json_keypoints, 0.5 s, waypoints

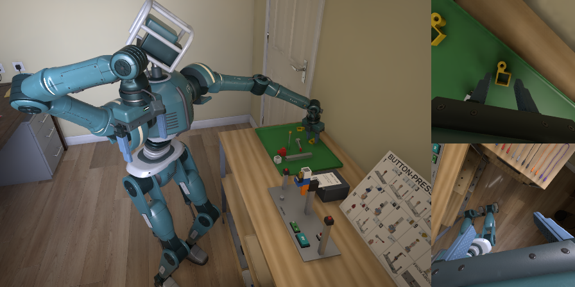R 328 -351 516, 0 0 -100, 0 -100 0, 110. L 476 641 32, 6 17 -98, 94 -33 0, 44. Base. Camera 823 -741 916, -49 67 -56, 82 57 -4
{"right": {"points": [328.5, -350.7, 636.0, 328.5, -285.8, 516.0, 328.4, -415.8, 516.1]}, "left": {"points": [469.0, 621.4, 149.7, 505.9, 630.7, 31.5, 445.7, 651.8, 31.6]}, "base": [0.0, 0.0, 0.000]}

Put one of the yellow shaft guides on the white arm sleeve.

{"right": {"points": [328.3, -350.8, 636.1, 328.4, -285.9, 516.0, 328.3, -415.9, 516.1]}, "left": {"points": [469.2, 622.8, 138.2, 506.2, 632.3, 20.1, 446.1, 653.4, 20.1]}}
